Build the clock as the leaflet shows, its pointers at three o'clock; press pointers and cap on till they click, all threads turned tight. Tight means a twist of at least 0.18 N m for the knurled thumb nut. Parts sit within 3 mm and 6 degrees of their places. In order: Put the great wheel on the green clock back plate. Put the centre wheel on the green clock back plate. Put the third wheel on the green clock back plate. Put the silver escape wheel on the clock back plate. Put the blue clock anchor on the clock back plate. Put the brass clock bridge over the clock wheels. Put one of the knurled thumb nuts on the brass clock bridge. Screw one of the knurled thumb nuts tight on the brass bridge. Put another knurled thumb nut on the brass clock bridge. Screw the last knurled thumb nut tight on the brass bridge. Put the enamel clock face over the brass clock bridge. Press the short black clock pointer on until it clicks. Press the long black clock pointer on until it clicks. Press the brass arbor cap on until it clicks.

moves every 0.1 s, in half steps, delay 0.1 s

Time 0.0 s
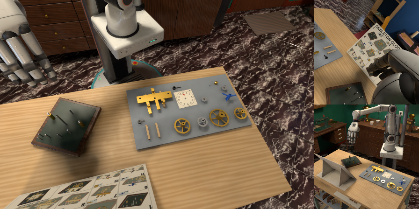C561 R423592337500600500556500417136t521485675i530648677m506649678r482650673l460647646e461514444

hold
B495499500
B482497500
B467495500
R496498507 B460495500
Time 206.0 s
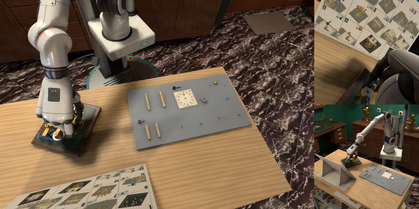C561 R436649313499600500497500400010t524544654i525586656m509563601r486559590l470558582e447535435

Rt495497500i505503500
Rt489501500i510499500
Rt486504500i513495500
Rt489506500i511494500
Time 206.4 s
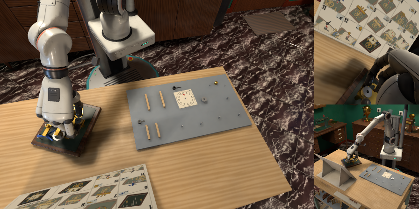C561 R436649313499600500496500400014t515541654i534589656m509563601r486559590l470558582e447535435

Rt496506500i504494500
Rt502507500i498494499
Rt504507499i495493498
Rt505505499
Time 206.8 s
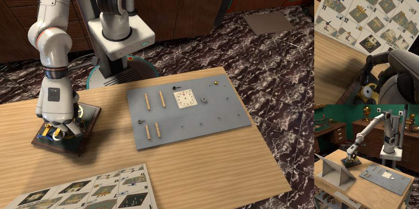C561 R436649313500600500496500400001t510549654i539581656m509563601r486559590l470558582e447535435

Rt504502499i497497499
Rt505501499i497498499
Rt506501499i496499498
Rt508501499i495499498
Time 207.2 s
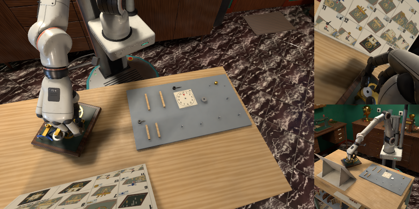C561 R436649313499600500497500400002t512549654i536582656m509563601r486559590l470558582e447535435

Rt509501499i494499498
Rt509501499i494498499
Rt509502499i494498499
Rt508503499
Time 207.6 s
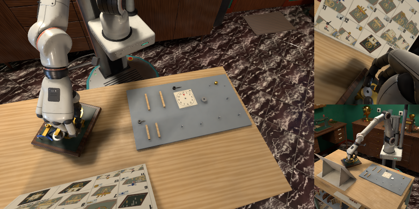C561 R436649313499600500497500400007t519545655i528585656m509563601r486559590l470558582e447535435

Rt505498500i497501500
Rt504496500i499504500
Rt502495500i499505500
Rt498496500i503503500
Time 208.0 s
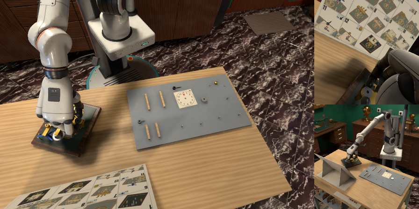C561 R436649313499600500497500400012t524542655i525588656m509563601r486559590l470558582e447535435

Rt492499500i508500500
Rt487503500i512497500
Rt487506500i512494500
Rt492507499i507494499
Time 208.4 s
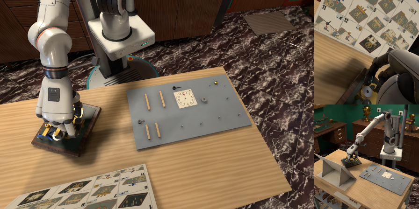C561 R436649313499600500496500400013t513542655i536588657m509563601r486559590l470558582e447535435

Rt499507499i501494499
Rt504507499i496494498
Rt505506499i496494498
Rt505503500i497496499
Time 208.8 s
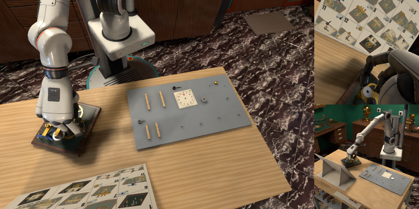C561 R436649313499600500496500400001t510550654i539581656m509563601r486559590l470558582e447535435

Ri497497499
Rt505502499i496497498
Rt506502499i496498498
Rt507501499i496498498
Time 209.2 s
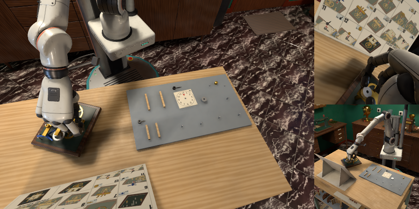C561 R436649313499600500496500400002t511549655i536582656m509563601r486559590l470558582e447535435

Rt507501498i496498498
Rt507502498i496498498
Ri496498499
Rt505503499
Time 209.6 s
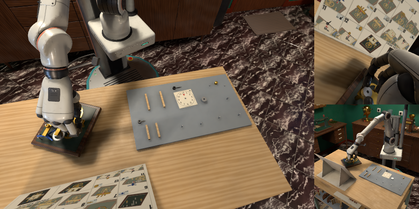C561 R436649313499600500497500400006t517546654i531584656m509563601r486559590l470558582e447535435

Rt501497500i499503500
Rt500494500i501505500
Rt499495500i502505500
Rt496498500i505502500
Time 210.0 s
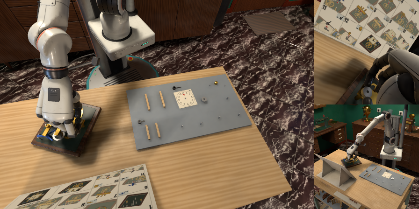C561 R436649313499600500497500400012t518542654i531588656m509563601r486559590l470558582e447535435

Rt492502500i507498500
Rt491504500i508495500
Rt494505500i506495500
Rt498505500i501495499
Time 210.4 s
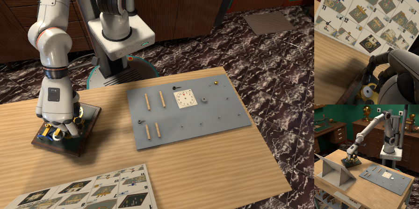C561 R436649313499600500496500400009t509544654i540586656m509563601r486559590l470558582e447535435

Rt503506500i497494499
Rt505507499i496493498
Rt505505500i497496499
hold
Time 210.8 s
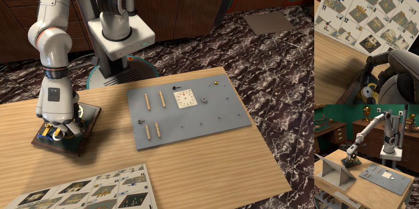C561 R436649313499600500496500400001t510549654i539580656m509563601r486559590l470558582e447535435

Ri497497499
Rt504503499
hold
hold
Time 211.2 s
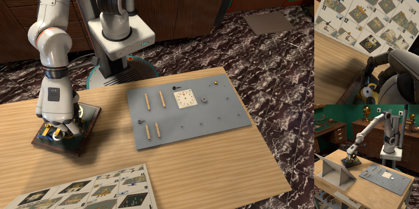C561 R436649313499600500496500400002t511549655i537582657m509563601r486559590l470558582e447535435

Rt504503499i498497498
Ri497497498
Rt504502499
Rt503503498i499497498
Rt501499499i501500499
Rt498496500i503503500
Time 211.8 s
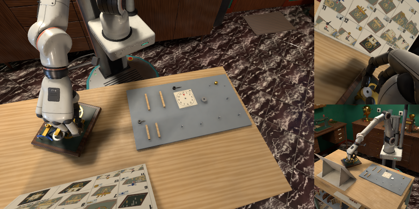C561 R436649313500600500496500400003t511548654i537582656m509563601r486559590l470558582e447535435

Rt498495500i502504500
Rt501495500i498505500
Rt507495500i493505500
Rt512495500i490504500
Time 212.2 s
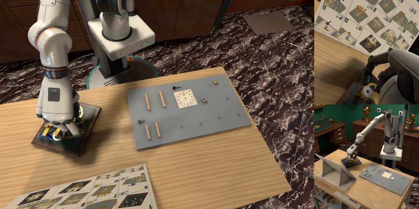C561 R436649313500600500496500400012t513542654i535588656m509563601r486559590l470558582e447535435

Rt511497500i490502500
Rt499501500i500501500m500500501
Rt502501500i497502500m500499504r499499502l500499501
Rt503501500r499498504l500498503
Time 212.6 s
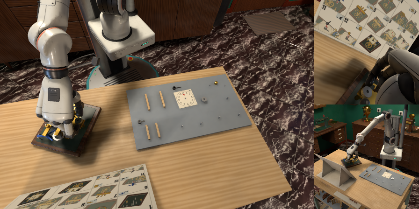C561 R436649313499600500496500400015t520541654i528591656m509562603r486558591l469557582e447535435

R500496500r500499502
R501476501r500500501
R507454504t500498500i499503500
R538450512r500500501l501500500
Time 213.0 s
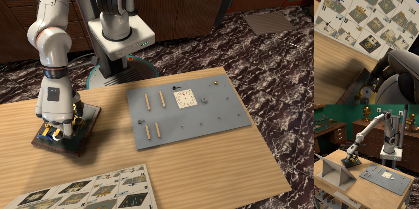C561 R437645313500600500496499400016t524540654i524593656m509562605r486557593l469556585e448534438

R572460520
R597474527
R602484530
R605492530
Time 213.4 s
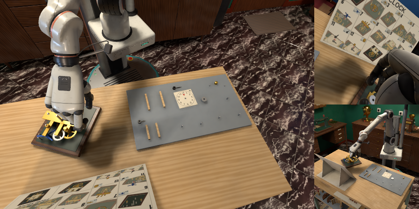C561 R452639317499600499496499400018t524539654i524595656m509562605r486557594l470556585e452532446

R606492528501500499500
R606496528
R606498528
R608500530
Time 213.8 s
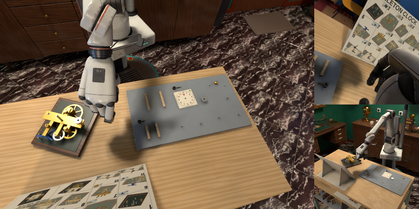C561 R478637325499600499496499400018t524539654i524595656m509562605r486557594l470556585e454532450

R606500528
R606502528
R605504530
R605506530
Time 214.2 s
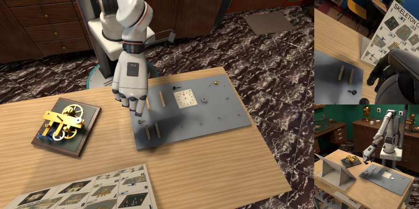C561 R498638330499600499496499400018t524539654i524595656m509562605r486557594l470556585e457532450

R606508528500502497500
R606510528
R604512528
R604514528
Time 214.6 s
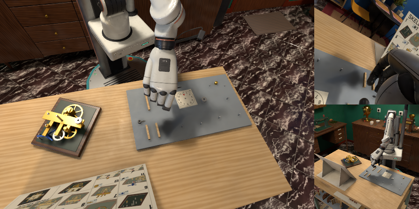C561 R524640337499600499495499400018t524539654i524595656m509562605r486557594l470556585e463533445

R604518528
R604522528
R599528527
R585534524
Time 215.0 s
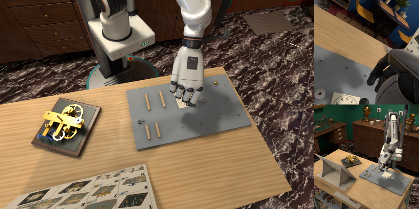C561 R544644343499600499495499400018t524539654i524595656m509562605r486557594l470556585e474536439

R571538522
R545536514
R524534507
R509520503
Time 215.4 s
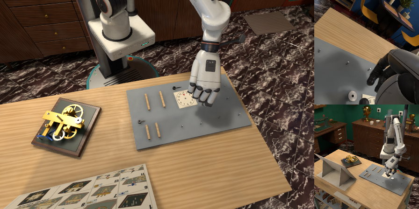C561 R558653347499600500495500400018t524539654i524595656m509562605r486557594l470556585e483540436

hold
hold
R494496500501500499500
hold
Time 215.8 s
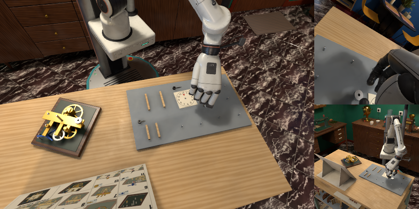C561 R558654347500600500495500400018t524539654i524595656m509562605r486557594l470556585e483540435

R497498500
hold
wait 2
R496496501
hold
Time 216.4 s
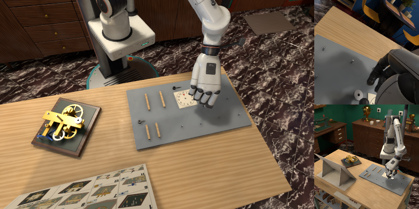C561 R558654347500600500495500400018t524539654i524595656m509562605r486557594l470556585e482540435

R497498500
hold
hold
R499500501
R501504501
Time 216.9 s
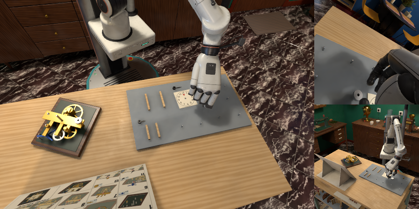C561 R558654347500600500495500400018t524539654i524595656m509562605r486557594l470556585e483540435

R504508501
R504508501
R501508501
R500508500
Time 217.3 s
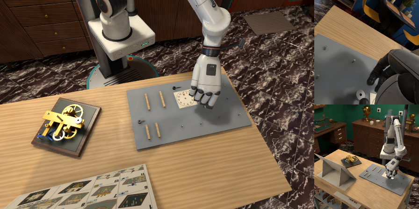C561 R559656347500600500495500400018t524539654i524595656m509562605r486557594l470556585e484541435

R500510500
R500510500
R499508501
R499508501
